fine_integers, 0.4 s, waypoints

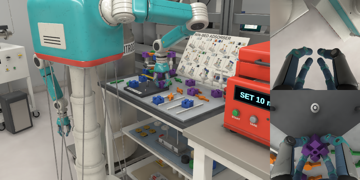R 364 -229 902, 0 0 -100, 97 -25 0, 37, tips 0 -25 122, 25 0 123, 0 25 122, -25 0 123. L 82 341 532, 0 0 -100, 0 -100 0, 20, tips 0 17 123, 17 0 123, 0 -17 123, -17 0 123. Base. Camera -755 -1005 1361, 71 62 -34, 64 -76 -4
36395,-22931,90176,24872,19190,29,3682,0,-2493,12246,2546,0,12260,0,2529,12233,-2478,0,12272,8171,34129,53232,-31415,-2,28,1992,0,1681,12311,1677,0,12318,0,-1651,12322,-1676,0,12319,0,0,0

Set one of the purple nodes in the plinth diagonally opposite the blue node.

36403,-22894,92312,24951,19106,-2,4612,0,-2982,12252,3032,0,12271,0,3006,12244,-2958,0,12282,8120,34093,53301,-31413,-3,23,1985,0,1687,12311,1708,0,12331,0,-1640,12347,-1708,0,12332,-101,0,0
